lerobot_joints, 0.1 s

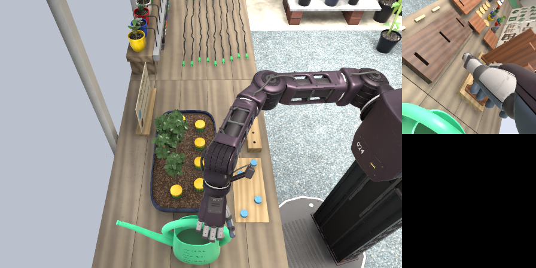R joints 98 12 -94 62 104 -63 -24, 593 53 294, 6 -17 -98, 32 94 -14, 0, tips 54 80 67, 19 67 88, 4 71 93, -11 66 89, -27 58 77. Torso joints 720. Base. Camera 698 324 1060, -15 -58 -80, -97 26 -1
{"j1.pos": 98.0, "j2.pos": 11.5, "j3.pos": -93.5, "j4.pos": 62.4, "j5.pos": 103.6, "j6.pos": -63.0, "j7.pos": -24.2, "grip.pos": 0, "thumb_x.pos": 54.0, "thumb_y.pos": 80.2, "thumb_z.pos": 66.9, "index_x.pos": 19.3, "index_y.pos": 67.4, "index_z.pos": 88.0, "middle_x.pos": 4.2, "middle_y.pos": 70.7, "middle_z.pos": 93.3, "ring_x.pos": -10.9, "ring_y.pos": 66.0, "ring_z.pos": 88.7, "little_x.pos": -26.8, "little_y.pos": 57.8, "little_z.pos": 76.8, "t1.pos": 719.5, "forward.pos": 0.0, "left.pos": 0.0, "turn_left.pos": 0.0}

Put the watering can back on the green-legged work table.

{"done": true}
